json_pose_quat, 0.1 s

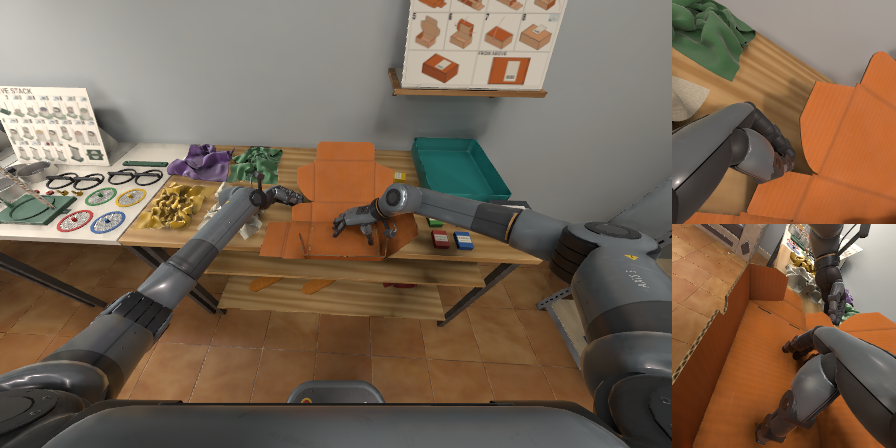R 560 -56 816, 1 2 -100, 33 94 3, 96, tips 17 -11 122, 29 106 123, 6 108 124, -18 107 121. L 698 131 848, 6 -89 -45, -91 -24 35, 0, tips 17 -41 123, 24 -52 125, 6 -50 124, -13 -52 121. Base. Head 0 50. Camera 125 0 1398, 64 0 -77, 0 -100 0
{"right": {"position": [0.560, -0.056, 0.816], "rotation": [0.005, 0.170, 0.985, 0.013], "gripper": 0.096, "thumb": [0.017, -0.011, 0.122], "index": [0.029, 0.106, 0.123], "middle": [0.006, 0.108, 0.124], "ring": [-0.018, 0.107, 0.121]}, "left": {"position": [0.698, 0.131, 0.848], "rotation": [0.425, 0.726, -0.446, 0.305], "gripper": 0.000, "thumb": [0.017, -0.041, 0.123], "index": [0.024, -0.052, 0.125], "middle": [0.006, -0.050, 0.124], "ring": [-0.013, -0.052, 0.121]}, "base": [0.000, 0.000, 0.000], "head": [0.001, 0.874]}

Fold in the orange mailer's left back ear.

{"right": {"position": [0.557, -0.061, 0.803], "rotation": [-0.003, 0.169, 0.986, -0.002], "gripper": 0.087, "thumb": [0.017, -0.008, 0.122], "middle": [0.006, 0.093, 0.126], "ring": [-0.018, 0.106, 0.121]}, "left": {"position": [0.672, 0.143, 0.847], "rotation": [0.428, 0.726, -0.447, 0.300], "thumb": [0.017, -0.043, 0.122], "index": [0.024, -0.049, 0.124], "middle": [0.006, -0.050, 0.123]}}
